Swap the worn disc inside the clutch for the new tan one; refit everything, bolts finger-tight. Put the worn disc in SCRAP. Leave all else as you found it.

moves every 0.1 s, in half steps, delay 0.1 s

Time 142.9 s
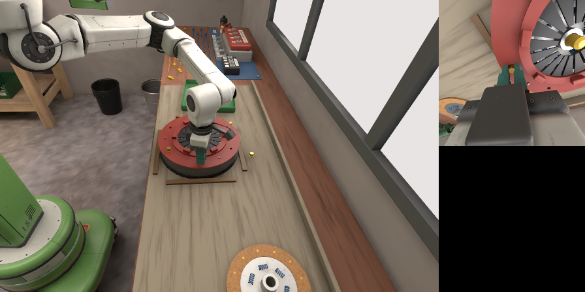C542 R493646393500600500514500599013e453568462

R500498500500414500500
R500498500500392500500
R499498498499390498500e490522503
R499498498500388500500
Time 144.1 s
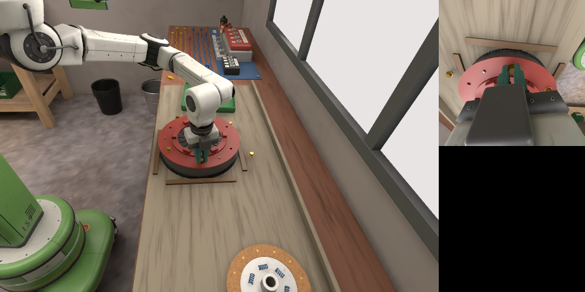C542 R493646393500600500423500436013e446586461

R499498498498388501500
R500498500500388500500e487538490
R500498500500388500500
R500498500499388498500e487538488
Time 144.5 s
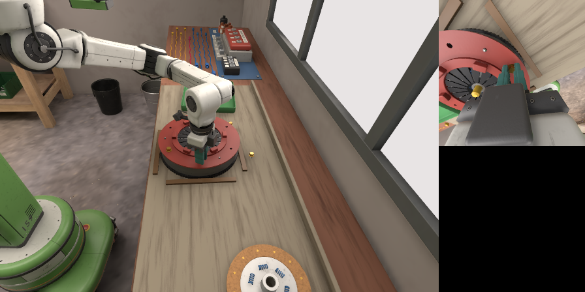C542 R493646393500600500493500400013e444594459

R500498500499388498500e493516495
R500498500500388500500e499504498
R500498500500388500500e501494502
R500498500500388500500e500502500
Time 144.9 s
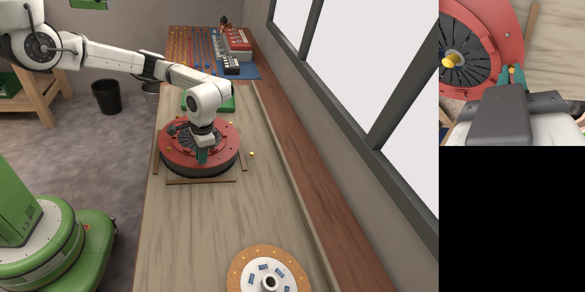C542 R493646393500600500567500426013e443596458

R500498500500388500500e500500500
R500498500500388500500e497506500
R500500500500388500500e498500501
R500500500500388500500e495512497
